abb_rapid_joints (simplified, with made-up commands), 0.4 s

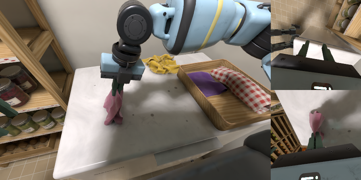R joints 137 28 -92 107 107 -74 80, 459 -22 118, 1 30 -95, -2 -95 -30, 2. L joints 143 59 -93 122 -73 97 -26, 419 262 132, 0 1 -100, 100 0 0, 44. Torso joints 342. Base. Camera 212 -21 391, 65 -18 -74, -26 -96 0
T_ROB_R: MoveAbsJ [136.5,27.9,-91.7,107.4,107.2,-73.8,80.0], v10, fine, tool0;
T_ROB_R: g_MoveTo 2.5;
T_ROB_L: MoveAbsJ [143.1,58.7,-93.3,122.1,-72.7,97.2,-25.9], v10, fine, tool0;
T_ROB_L: g_MoveTo 44.0;
Set_torso [341.9];
Set_base [0.0,0.0,0.0];

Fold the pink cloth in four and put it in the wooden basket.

T_ROB_R: MoveAbsJ [132.4,37.0,-90.6,112.8,105.6,-69.6,76.1], v100, fine, tool0;
T_ROB_R: g_MoveTo 0.0;
Set_base [0.0,-0.1,0.0];
